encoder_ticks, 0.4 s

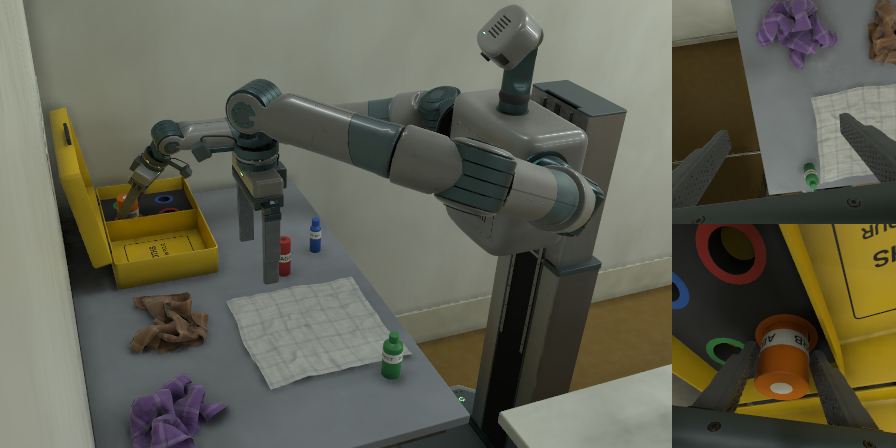R joints 65 49 -57 61 -131 70 -138, 803 -608 67, 43 -27 -86, 54 84 0, 64. L joints 120 29 -105 74 -65 98 -136, 678 211 385, 0 0 -100, 0 -100 0, 128. Torso joints 683. Base. Camera 973 1223 1045, -34 -80 -49, -93 37 4
2782,2608,1402,2745,562,2843,478,64,3417,2378,855,2893,1309,3158,496,128,683,0,0,2048

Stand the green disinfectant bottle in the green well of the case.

2793,2686,1430,2958,576,2979,566,64,3416,2378,854,2895,1309,3157,497,128,685,0,0,2048
